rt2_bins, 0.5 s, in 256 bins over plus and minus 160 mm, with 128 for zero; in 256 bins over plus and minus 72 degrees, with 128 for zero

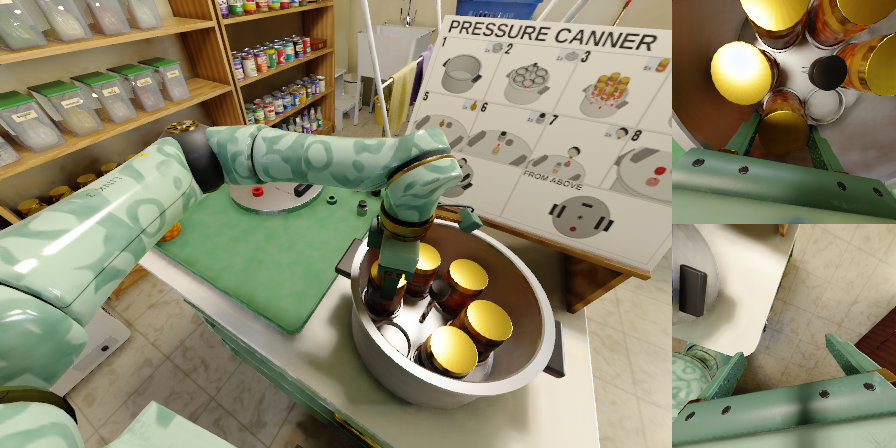R 366 -369 200, 0 1 -100, 42 -91 -1, 110. L 439 24 105, -1 -1 -100, -100 -9 1, 62. Base. Head 21 46. Camera 186 28 473, 65 24 -72, 35 -94 0

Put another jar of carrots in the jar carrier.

0 128 128 128 128 128 128 0 129 128 123 128 128 128 134 128 128 128 128 128
